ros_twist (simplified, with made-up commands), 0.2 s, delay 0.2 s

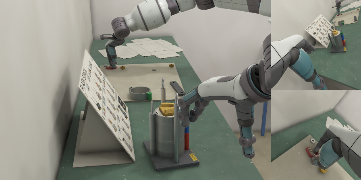R 799 -763 37, 0 -3 -100, 29 -96 3, 11, tips 21 36 153, 23 80 155, 9 54 93. L 551 501 262, 3 -23 -97, -66 73 -19, 119, tips 22 14 152, 30 -130 154, 6 -130 154. Base. Camera 734 1163 620, -3 -93 -36, -100 4 -4

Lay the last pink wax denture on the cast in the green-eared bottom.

right_twist: {linear: {x: 0.000, y: 0.000, z: -0.003}, angular: {x: 0.00, y: 0.00, z: 0.00}}
right_gripper: {position: 0.011}
right_thumb: {thumb_x: 0.000, thumb_y: 0.000, thumb_z: 0.000}
right_index: {index_x: 0.000, index_y: 0.000, index_z: 0.000}
right_middle: {middle_x: 0.000, middle_y: 0.000, middle_z: 0.000}
left_twist: {linear: {x: 0.000, y: 0.000, z: 0.000}, angular: {x: 0.00, y: 0.00, z: 0.00}}
left_gripper: {position: 0.119}
left_thumb: {thumb_x: 0.000, thumb_y: 0.000, thumb_z: 0.000}
left_index: {index_x: 0.000, index_y: 0.000, index_z: 0.000}
left_middle: {middle_x: 0.000, middle_y: 0.000, middle_z: 0.000}
cmd_vel: {linear: {x: 0.000, y: 0.000}, angular: {z: 0.00}}
